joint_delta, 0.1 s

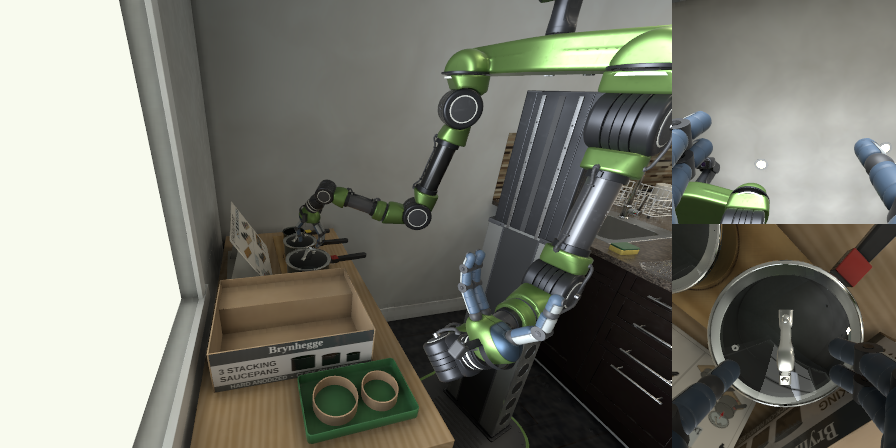R joints 36 7 98 -12 -67 -163, 469 -530 190, 0 0 -100, -60 80 0, 70, tips 0 -44 146, 12 43 147, -12 43 147. L joints 1 7 79 -140 -92 94, 504 300 516, 0 0 100, 0 100 0, 112, tips 0 65 145, 12 -64 146, -12 -64 146. Torso joints 782. Base. Camera 923 515 768, -44 -80 -40, -88 47 3

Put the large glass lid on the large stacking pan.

R500524576507400479501t500499500i500500500m500500501 L500500500500500500499t500500499i500500500m500500500 B500500500
